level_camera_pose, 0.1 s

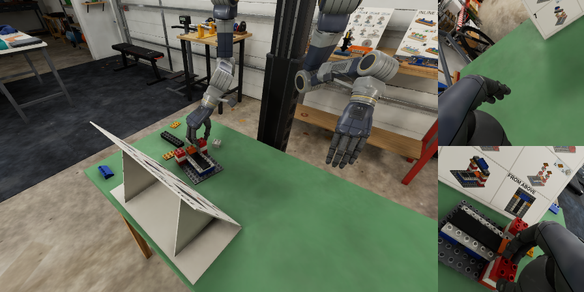R -83 491 639, -1 100 0, -81 -1 -59, 25, tips 15 25 124, 24 66 125, 7 66 125, -10 43 56, -22 42 51. L 332 398 461, 0 100 0, 56 0 83, 96, tips 15 12 123, 21 -106 124, 4 -106 125, -13 -107 122, -28 -104 102. Base. Camera 563, -1 63 77, 100 2 0
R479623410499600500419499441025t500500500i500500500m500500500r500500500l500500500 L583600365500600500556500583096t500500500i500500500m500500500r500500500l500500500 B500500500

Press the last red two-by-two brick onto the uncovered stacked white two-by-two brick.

R480625410500600500419500441010t503532488i498483494m499485494
